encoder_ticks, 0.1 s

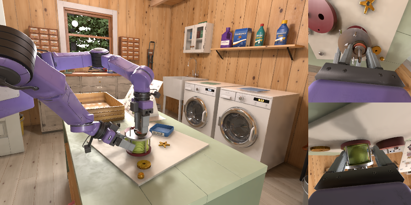R joints 100 -14 49 89 10 52 -76, 492 203 52, 66 50 -56, -60 80 0, 80. L joints 102 42 69 90 71 93 58, 551 210 120, 0 0 -100, 65 -76 0, 42. Torso joints 684. Base. Camera 651 -466 394, -7 97 -23, 100 8 4
3189,1886,2607,3064,2159,2641,1188,80,3205,2531,2837,3074,2857,3102,2706,42,684,0,0,2048

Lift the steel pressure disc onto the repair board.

3188,1887,2607,3064,2157,2641,1189,71,3205,2531,2837,3074,2857,3102,2706,42,684,0,0,2048
